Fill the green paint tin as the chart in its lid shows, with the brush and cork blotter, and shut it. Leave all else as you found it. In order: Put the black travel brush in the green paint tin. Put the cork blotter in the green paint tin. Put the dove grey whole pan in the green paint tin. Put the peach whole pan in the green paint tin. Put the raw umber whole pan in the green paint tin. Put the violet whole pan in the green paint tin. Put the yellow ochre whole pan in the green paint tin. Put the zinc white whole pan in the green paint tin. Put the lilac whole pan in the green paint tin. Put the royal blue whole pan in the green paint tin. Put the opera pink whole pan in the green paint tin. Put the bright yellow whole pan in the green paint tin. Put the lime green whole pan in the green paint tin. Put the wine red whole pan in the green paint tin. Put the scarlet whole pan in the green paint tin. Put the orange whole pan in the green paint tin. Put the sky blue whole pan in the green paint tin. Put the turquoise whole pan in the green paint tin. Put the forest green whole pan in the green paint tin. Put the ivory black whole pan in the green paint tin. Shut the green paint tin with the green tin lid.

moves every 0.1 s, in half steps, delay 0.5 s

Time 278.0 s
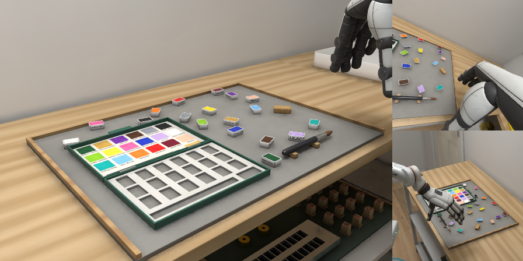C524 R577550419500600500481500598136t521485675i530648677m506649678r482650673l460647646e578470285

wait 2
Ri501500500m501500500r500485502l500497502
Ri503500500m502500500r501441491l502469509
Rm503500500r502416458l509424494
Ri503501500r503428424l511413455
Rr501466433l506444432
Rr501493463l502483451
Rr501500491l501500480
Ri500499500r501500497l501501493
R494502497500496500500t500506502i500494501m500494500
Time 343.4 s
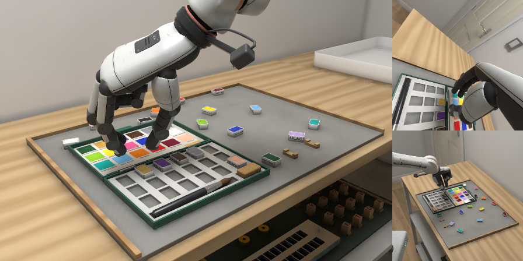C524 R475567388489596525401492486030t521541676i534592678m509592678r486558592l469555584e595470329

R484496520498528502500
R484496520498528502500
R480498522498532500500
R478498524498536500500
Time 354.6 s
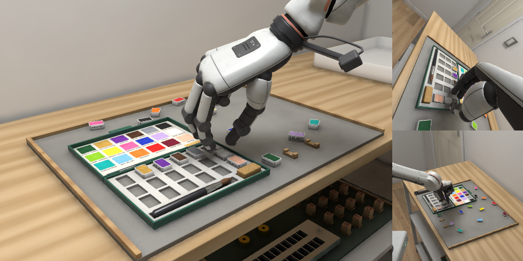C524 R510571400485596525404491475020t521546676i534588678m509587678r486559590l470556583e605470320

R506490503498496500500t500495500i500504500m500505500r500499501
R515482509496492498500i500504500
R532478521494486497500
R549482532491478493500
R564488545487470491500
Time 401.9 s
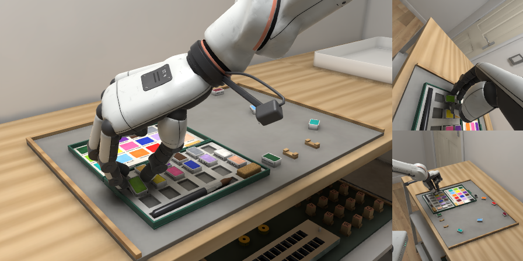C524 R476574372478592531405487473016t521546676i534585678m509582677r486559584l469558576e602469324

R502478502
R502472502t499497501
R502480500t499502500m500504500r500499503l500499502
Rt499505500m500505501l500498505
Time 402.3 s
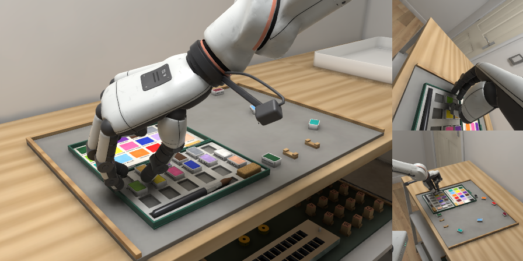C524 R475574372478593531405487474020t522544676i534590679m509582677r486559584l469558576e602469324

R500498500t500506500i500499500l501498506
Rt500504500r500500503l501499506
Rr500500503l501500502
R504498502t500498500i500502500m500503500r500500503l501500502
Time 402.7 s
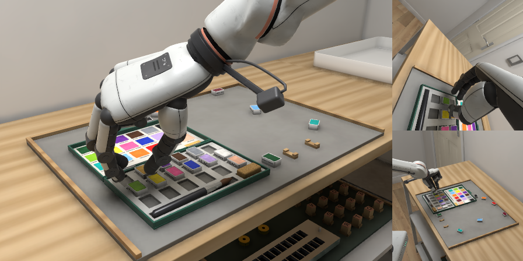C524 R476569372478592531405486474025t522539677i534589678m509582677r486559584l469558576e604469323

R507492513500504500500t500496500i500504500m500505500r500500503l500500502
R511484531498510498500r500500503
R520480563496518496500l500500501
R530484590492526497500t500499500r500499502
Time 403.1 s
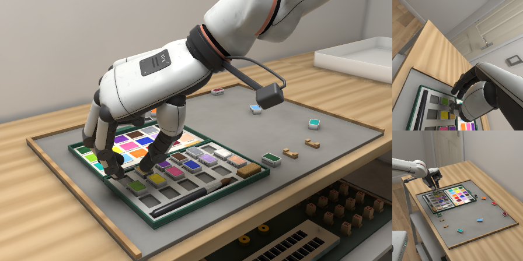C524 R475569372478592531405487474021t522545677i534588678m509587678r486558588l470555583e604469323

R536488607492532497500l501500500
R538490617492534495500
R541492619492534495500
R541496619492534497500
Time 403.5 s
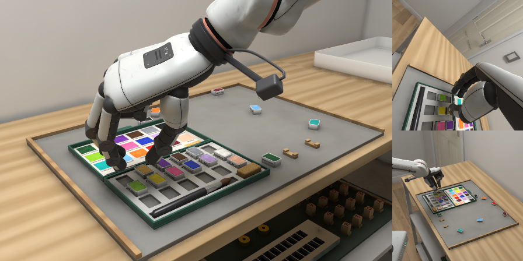C524 R477567377481593531403487479029t522542677i534591678m509592678r486558592l469555585e604469323

R541498619492536497500
R541498621492536497500
R541498619492534499500
R541498619492534501500
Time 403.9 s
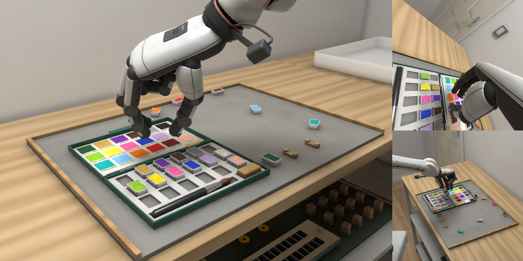C524 R484565397489595528401489499029t522541677i534592678m509592678r486557594l470555585e601469325

R543500623492536501500
R543502621492536501500
R543504621494536501500
R543504619494534503500
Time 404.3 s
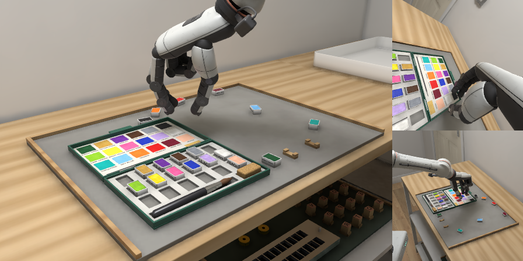C524 R495565425498598520404492528029t522541677i534592678m509592678r486557594l470555585e594470333

R543504619494534503500
R542508617492534503500
R540510613494532505500
R537512603496530504500
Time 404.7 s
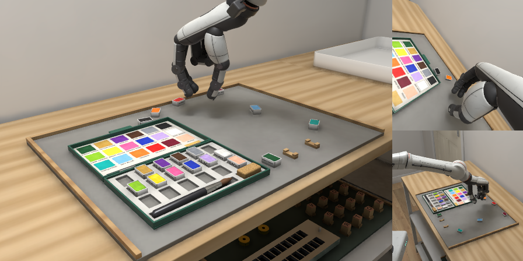C524 R504565451502599511415495553029t522541677i534592678m509592678r486557594l470555585e588473345

R527512574498522504500
R516514545500514502500
R508508519
R502500504
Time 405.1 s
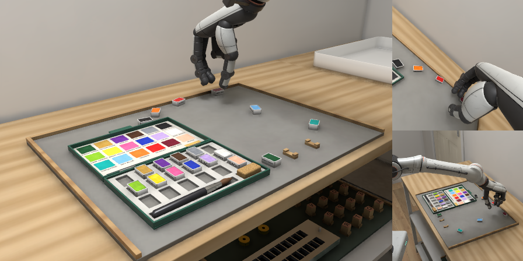C524 R513567476502600503431499573029t522541677i534592678m509592678r486557594l470555585e583479361

hold
hold
hold
hold
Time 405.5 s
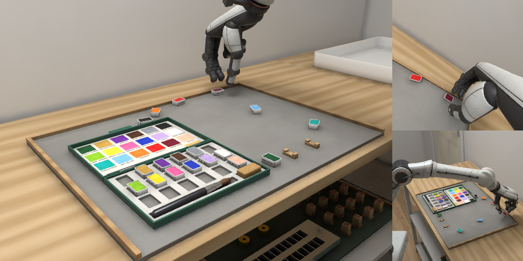C524 R518571490499600500442500582029t522541677i534592678m509592678r486557594l470555585e581486372

R500498498
hold
hold
hold
R502508498
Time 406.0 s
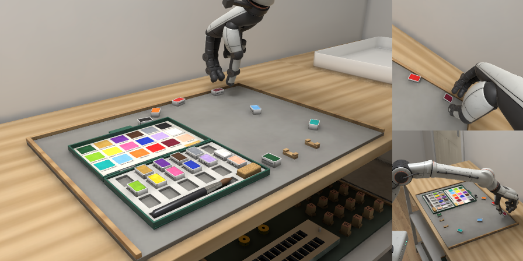C524 R518571490500600501442499582029t522541677i534592678m509592678r486557594l470555585e581486372

R502518498498502500500
R502520498
R502514498
hold
R503500494
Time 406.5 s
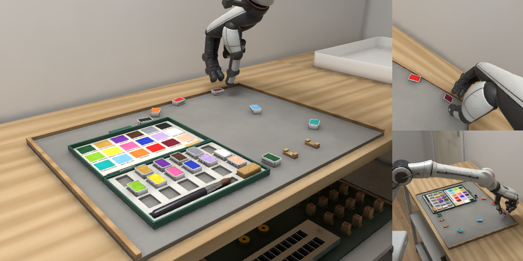C524 R518571490500600501442499582029t522541677i534592678m509592678r486557594l470555585e581486372

R511498487
R518498478
R522498474
R518496474i500500499
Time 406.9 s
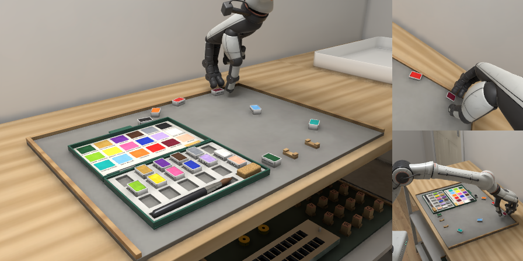C524 R518575490500600500443500582029t522541677i534592678m509592678r486557594l470555585e581487373

R511492483
R505486493
R502482502500508500500
R501484506500518500500
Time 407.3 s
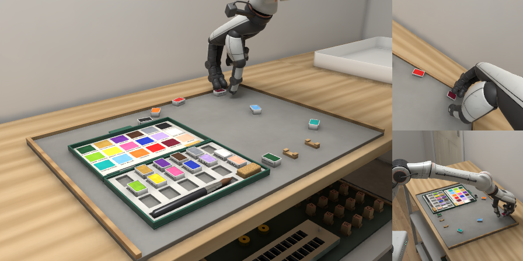C524 R520575487500600500443499582029t522541677i534592679m509592678r486557594l470555585e582485371

R499488508500526500500
R497492508502532500500
R499494508504534500500
R499496506504530500500
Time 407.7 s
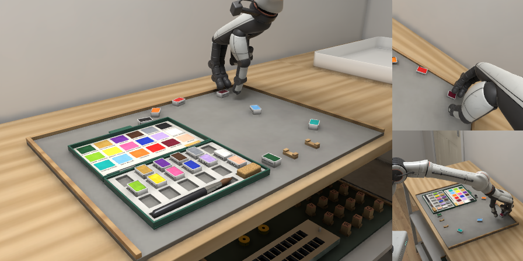C524 R522573484500600500444499583029t522541677i534592678m509592678r486557594l470555585e584483367

R499496506502524500500
R500498504502516500500
hold
hold
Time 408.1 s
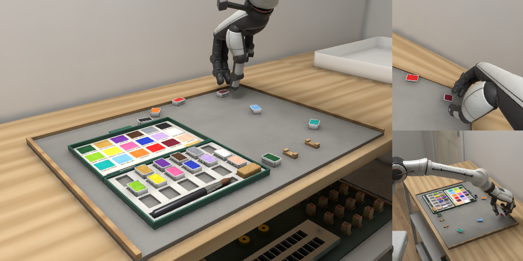C524 R521571486499600501462499592029t522541677i534592678m509592678r486557594l470555585e582482366

hold
hold
hold
hold
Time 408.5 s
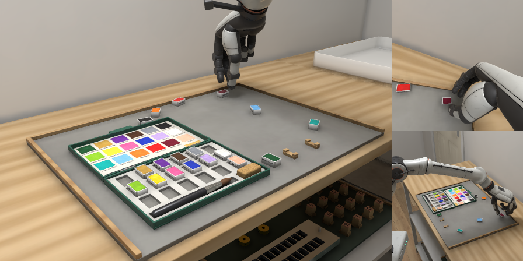C524 R521571488499600502477497597029t522541677i534592678m509592678r486557594l470555585e580483366

hold
R502498500500494500500t500501500i500501501m500499500
R502498502500488500500t500505499i499499500m500497499r500500498l500500498
R502502504500484500500t500501500i500499500m500499500r500500501l501500500
R502508502498482500500t500502500m500499500r500501500
R502518500498488500500t500499500i500499500r500500501l500500501
R504524500500496500500t500501500i500498500m500498500
R502524498t500501500i499500500m500499500
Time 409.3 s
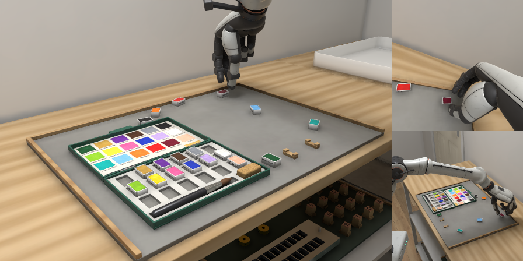C524 R521571488499600503475497597029t522541677i534592678m509592678r486557594l470555585e580483366

R502516498t500504499i500499499m500498499r500500497l501501497
R502506498t500503500i500496500m500496500r500500501l501500500
R502500500t500503500i501492500m500495500r500500501
Rt500502501i500492501
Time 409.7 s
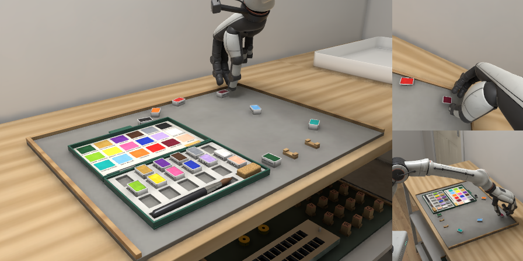C524 R521573489500600502464498593026t522544676i534591678m509590678r486557594l470555585e581484368

Rt500503500i500496500m500496500
Rt499500500i499500500m499500500
Rt500504498i499499499m500499499r500500498l500500498
Rr500500496l500500496
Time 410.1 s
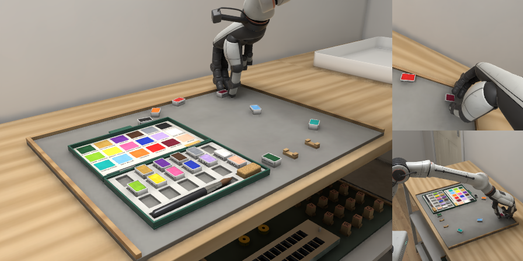C524 R521578488500600502464498593022t522546676i533590677m509588677r486557592l470556583e581484368

Rt500505499i500497499m500498499r500500496l501500496
R502492498r500500496l501501496
R502486498t501503500i500496499r500500496l501501496
R502478500r500500496
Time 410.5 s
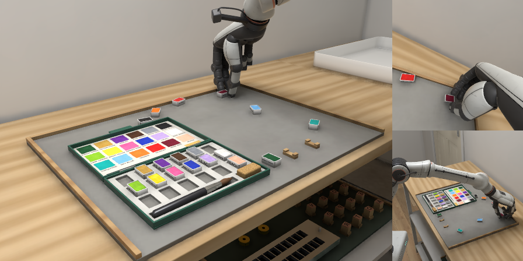C524 R521577489500600502464498593015t522547677i534584678m509583678r486557594l470555585e580484369

R501472494500498500500r500501497l500501497
R497468470502488498500t501504499r499502498
R493466442504476496500
R490470411505464493500r499502498l500501499
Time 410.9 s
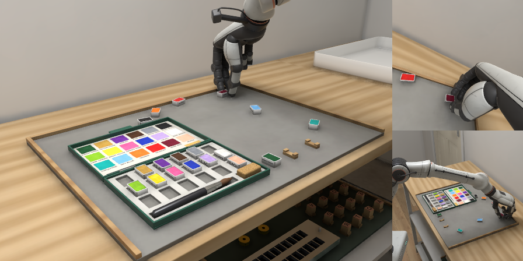C524 R521578489500600502464498593013t521548676i534585678m509582677r486557590l470555581e581484368

R488476389505454492500
R487484377505450492500
R487486373505448493500
R489490374505448493500
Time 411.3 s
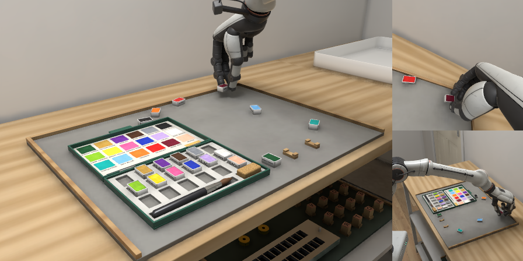C524 R521572486500600502461498592013t521548676i534584678m509582677r486558585l470557577e582482366

R489494374505448493500
R489496374506448495500
R487496373508448497500
R489498372508448497500
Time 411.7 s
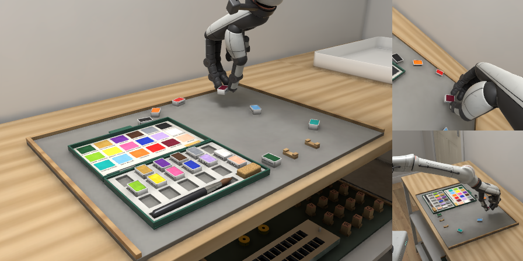C524 R518567465505599509434496575013t521549676i534584678m509582677r486559584l469558576e588474350

R491502374506448499500
R491504376506448499500
R489504376506448501500
R490508382506450501500
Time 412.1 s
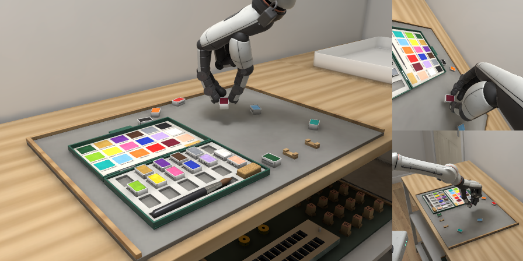C524 R515566438505598518411496545013t521549676i534584678m509582677r486559584l469558576e596470333

R493512394504456502500
R495516422502468502500
R498516452500480502500
R500510480498490500500
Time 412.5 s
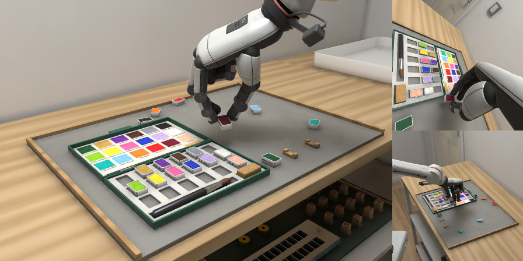C524 R512566415499596527401495512013t521549676i534584678m509582677r486559584l469558576e605470319

R499502494496496500500
hold
hold
hold
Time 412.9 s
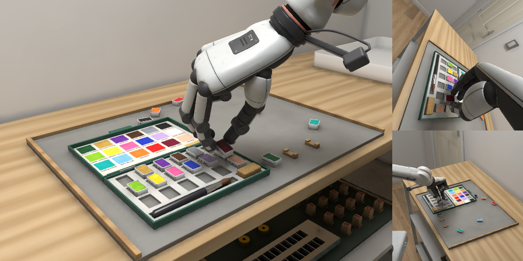C524 R509568390487594532403495476013t521549676i534584678m509582677r486559584l469558576e613471311

hold
hold
R500500502
hold
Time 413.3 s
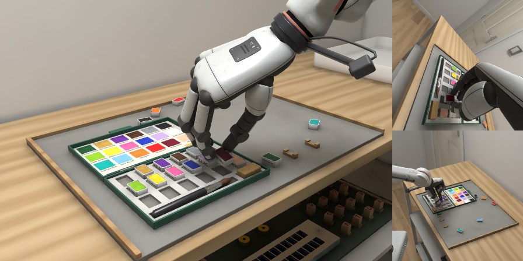C524 R509569388486594531404495472013t521549676i534584678m509582677r486559584l469558576e613471312

Rt502503499i499496499
hold
hold
R502514498504506504500
R504526498508510505500
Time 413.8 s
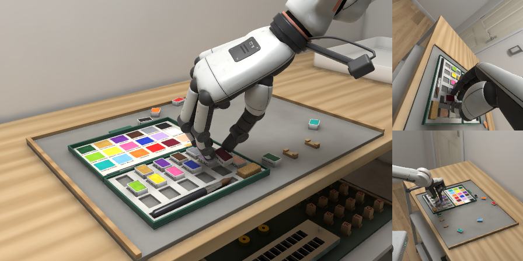C524 R508570388486594530404495472013t521549676i534584678m509582677r486559584l469558576e613471312

R504522496508508503500
R501508494
R501500494
R504500496i499497499
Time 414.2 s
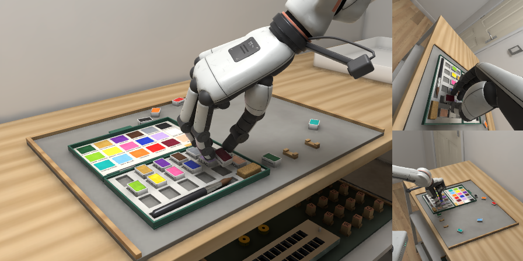C524 R508570388486594531404494472013t522548676i534584678m509582677r486559584l469558576e613471312

Rt500501500i500499500
R502502500t500499500i500501500m500501500
Rt500498500i500501500m500502500
Rt501498500i500502500m500503500
